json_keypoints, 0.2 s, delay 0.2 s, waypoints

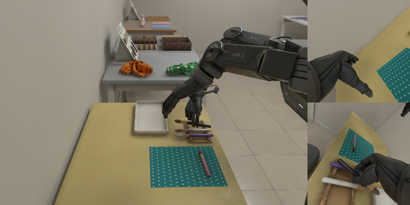R 421 -210 63, -1 -2 -100, 35 94 -2, 8, tips 13 27 104, 20 48 106, 5 48 105, -8 35 50, -18 34 46. L 525 122 270, 0 0 -100, -100 0 0, 81, tips 13 10 103, 18 -89 104, 3 -89 105, -11 -90 102, -24 -88 86. Base. Camera 635 969 663, -3 -92 -39, -100 3 1
{"right": {"points": [421.4, -208.5, 182.7, 415.9, -223.7, 63.0, 425.6, -197.2, 62.5], "thumb": [12.7, 27.0, 104.3], "index": [19.8, 47.9, 105.6], "middle": [5.5, 47.7, 105.2], "ring": [-8.0, 34.6, 50.3], "little": [-17.7, 33.6, 45.7]}, "left": {"points": [525.5, 122.1, 390.3, 475.0, 122.3, 270.4, 575.6, 122.3, 270.2], "thumb": [12.6, 10.3, 103.3], "index": [17.7, -89.0, 104.3], "middle": [3.3, -89.5, 105.3], "ring": [-10.6, -90.1, 102.1], "little": [-23.7, -87.8, 85.8]}, "base": [0.0, 0.0, 0.000]}

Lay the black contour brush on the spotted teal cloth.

{"right": {"points": [430.8, -115.2, 183.3, 423.2, -122.1, 63.3, 438.6, -109.3, 63.3], "thumb": [13.7, 33.9, 103.0], "index": [19.2, 44.7, 104.6], "middle": [5.2, 44.1, 103.5], "ring": [-8.1, 34.7, 50.0], "little": [-17.0, 32.7, 46.4]}, "left": {"points": [525.8, 123.5, 389.9, 475.3, 123.6, 270.0, 575.9, 123.6, 269.9]}, "base": [0.6, 0.9, 0.000]}
